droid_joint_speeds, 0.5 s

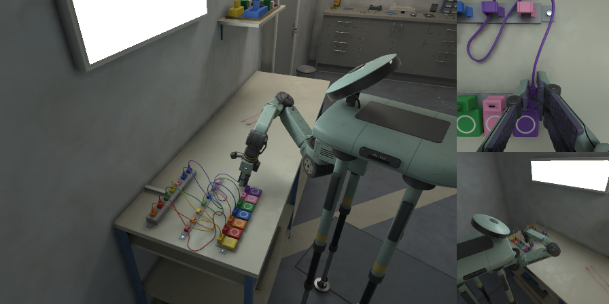R joints 33 110 -68 140 -74 89 93, 483 210 902, 21 6 -98, 29 -96 0, 11. Torso joints 585. Base. Camera -148 1064 1810, 52 -63 -57, -77 -64 -1

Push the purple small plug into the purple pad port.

[-0.02, -0.04, 0.01, -0.15, 0.23, 0.07, -0.12, 0.92, 0.000, 0.000, 0.000, 0.000]
